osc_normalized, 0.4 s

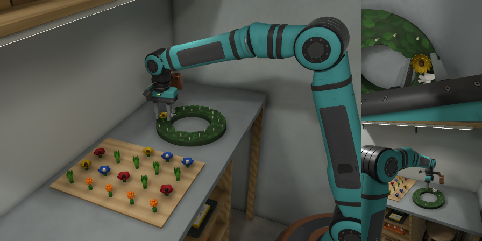R 789 59 48, 0 0 -100, 95 30 0, 36. Camera 35 915 692, 53 -68 -51, -80 -60 -4

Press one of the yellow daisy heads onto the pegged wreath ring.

[-0.002, -0.002, -0.022, 0.000, 0.000, 0.000, 0.34]
